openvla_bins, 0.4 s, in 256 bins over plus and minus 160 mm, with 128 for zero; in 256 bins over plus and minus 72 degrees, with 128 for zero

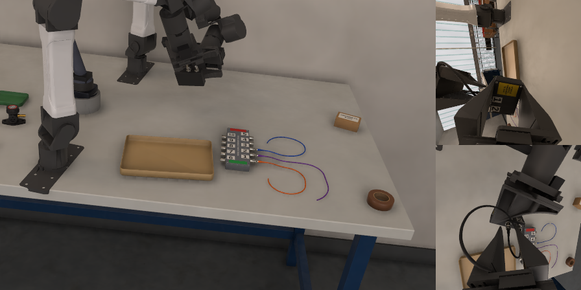R -84 -220 1366, 19 64 75, 94 -33 4, 26. L -102 -192 1415, -30 77 -57, 17 63 76, 49. Camera 693, 11 -85 -51

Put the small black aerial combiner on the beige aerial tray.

126 111 104 128 129 130 86 128 128 128 128 128 128 152
